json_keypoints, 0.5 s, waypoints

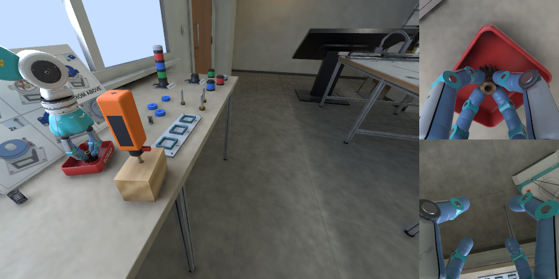R 362 -490 1178, -1 -1 -100, -23 97 -1, 62, tips 0 -37 123, 37 0 123, 0 38 123, -38 0 123. L 503 337 881, -1 0 -100, 100 1 -1, 17, tips 0 15 123, 16 0 123, 0 -15 123, -14 0 123. Base. Head 0 35. Camera 164 0 1163, 82 0 -58, 0 -100 0
{"right": {"points": [362.6, -488.3, 1298.2, 371.4, -529.4, 1178.6, 352.5, -449.8, 1177.8], "thumb": [0.0, -37.4, 122.9], "index": [37.4, 0.0, 123.0], "middle": [0.0, 37.9, 122.9], "ring": [-37.8, 0.0, 123.0]}, "left": {"points": [503.4, 336.6, 1000.6, 521.1, 337.0, 880.5, 484.1, 336.8, 880.8], "thumb": [0.0, 15.0, 122.7], "index": [15.5, 0.0, 123.0], "middle": [0.0, -15.3, 123.1], "ring": [-13.9, 0.0, 123.3]}, "base": [0.0, 0.0, 0.000], "head": [0.001, 0.613]}

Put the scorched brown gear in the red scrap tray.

{"right": {"points": [362.0, -487.6, 1298.7, 370.9, -529.8, 1179.4, 351.6, -449.5, 1178.1], "thumb": [0.0, -37.5, 122.6], "index": [37.5, 0.0, 123.0], "middle": [0.0, 38.4, 123.2], "ring": [-38.5, 0.0, 123.2]}, "left": {"points": [505.2, 336.8, 1064.6, 536.7, 337.4, 944.3, 471.3, 336.9, 945.0], "thumb": [0.0, 29.0, 122.7], "index": [29.5, 0.0, 123.0], "middle": [0.0, -29.3, 123.1], "ring": [-29.9, 0.0, 123.3]}, "base": [-0.1, 0.0, 0.000], "head": [0.004, 0.612]}
